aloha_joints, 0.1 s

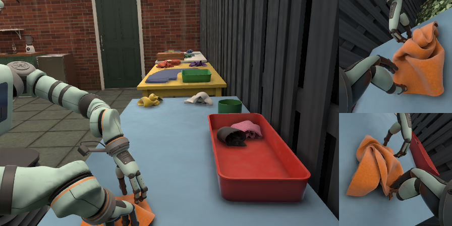R joints 71 76 -68 86 127 -52 -28, 584 -305 15, 1 0 -100, 57 82 0, 0, tips 12 35 103, 17 46 105, 3 45 104. L joints 83 9 -58 69 63 -72 51, 578 -159 24, 4 -3 -100, -74 67 -5, 44, tips 12 -11 105, 18 -68 105, 3 -67 105. Torso joints 165. Base. Camera 720 -766 425, -5 96 -29, 100 4 -4
[1.445, 0.164, -1.007, 1.196, 1.105, -1.264, 0.893, 0.55, 0.012, -0.011, 0.105, 0.018, -0.068, 0.105, 0.003, -0.067, 0.105, 1.232, 1.330, -1.181, 1.501, 2.225, -0.905, -0.494, 0.00, 0.012, 0.035, 0.103, 0.017, 0.046, 0.105, 0.003, 0.045, 0.104, 0.165, 0.000, 0.000, 0.000]

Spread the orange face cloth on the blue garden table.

[1.442, 0.160, -1.009, 1.186, 1.104, -1.253, 0.878, 0.55, 0.012, -0.011, 0.105, 0.017, -0.067, 0.105, 0.003, -0.067, 0.105, 1.230, 1.328, -1.182, 1.500, 2.224, -0.904, -0.495, 0.00, 0.015, 0.055, 0.093, 0.017, 0.032, 0.098, 0.004, 0.039, 0.102, 0.165, 0.000, 0.000, 0.000]
